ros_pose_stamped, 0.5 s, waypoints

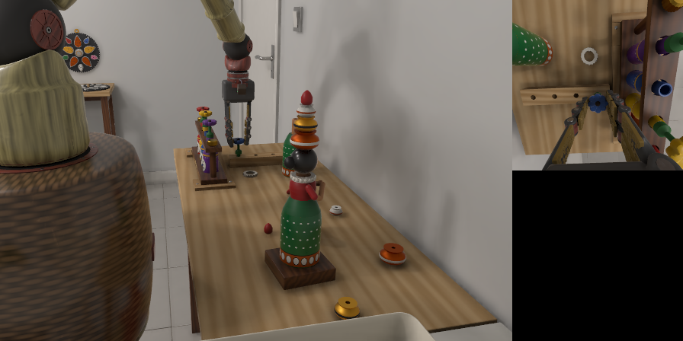R 454 574 87, 0 0 -100, -100 -1 0, 37. Camera 238 -721 450, 19 92 -34, 98 -20 1
pose: {position: {x: 0.4538, y: 0.5736, z: 0.0866}, orientation: {x: -0.711, y: 0.703, z: -0.002, w: 0.000}}
gripper: {position: 0.0367}

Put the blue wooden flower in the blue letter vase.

pose: {position: {x: 0.4416, y: 0.5691, z: 0.1606}, orientation: {x: -0.711, y: 0.703, z: -0.002, w: -0.002}}
gripper: {position: 0.0271}
